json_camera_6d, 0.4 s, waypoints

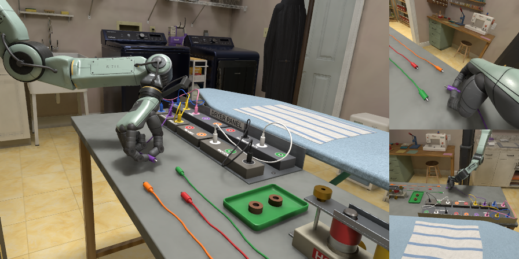R -115 79 734, 22 97 6, -66 19 -72, 0, tips 22 41 128, 25 66 130, 8 52 80, -13 49 71. Base. Camera 329, 6 -95 -31
{"arm": {"position": [-0.115, 0.079, 0.734], "rotation": [0.718, -0.115, -0.686, -0.661, 0.194, -0.725], "gripper": 0.000, "thumb": [0.022, 0.041, 0.128], "index": [0.025, 0.066, 0.130], "middle": [0.008, 0.052, 0.080], "ring": [-0.013, 0.049, 0.071]}, "base": [0.000, 0.000, 0.000]}

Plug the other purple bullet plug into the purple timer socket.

{"arm": {"position": [-0.093, 0.044, 0.779], "rotation": [0.984, -0.098, -0.151, -0.116, 0.302, -0.946], "gripper": 0.000, "thumb": [0.024, 0.055, 0.121], "index": [0.028, 0.052, 0.122], "middle": [0.008, 0.053, 0.076], "ring": [-0.013, 0.050, 0.068]}, "base": [0.000, 0.000, 0.000]}
